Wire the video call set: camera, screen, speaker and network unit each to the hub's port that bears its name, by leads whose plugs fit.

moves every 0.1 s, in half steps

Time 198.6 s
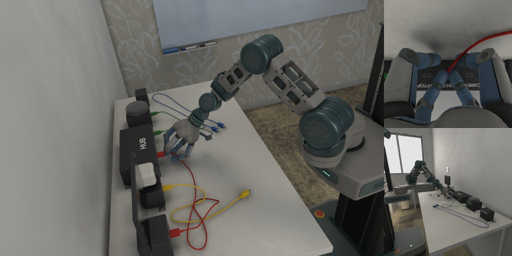C535 R452687474431570486465449421024t500470657i531500658m500513654r487500655e538591458

Rm500518507r480500507
Rm500520508r478500508
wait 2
R488480492t500503500i496500500m500517503r483500503
R506456491500500502500m500520503r480500503
R521426484500512502500i497500500m500521503r479500503
R542418482500528500500m500508501r493500501
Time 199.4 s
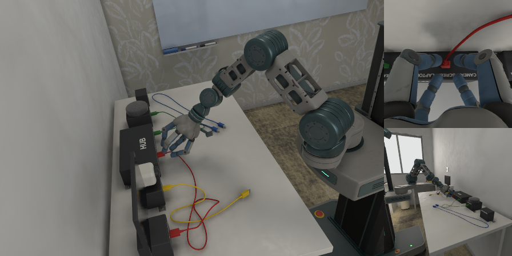C535 R454679472430570488463449422038t500472657i527500658m500530657r470500657e543585453

R551426479500544500500m500498500r502500500
R556452474500554500500r505500500
R556472474502558500500m500496500r504500500
R556480474502560498500
R552484472502560498500
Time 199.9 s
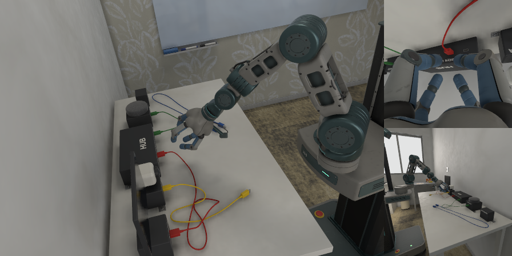C535 R468666466432570521432449447036t500473657i527500658m500528658r472500658e561572429

R548486471502560500500m500499500
R545490469502560500500
R543492468502560500500
R541492468502560500500
R539494469502560500500
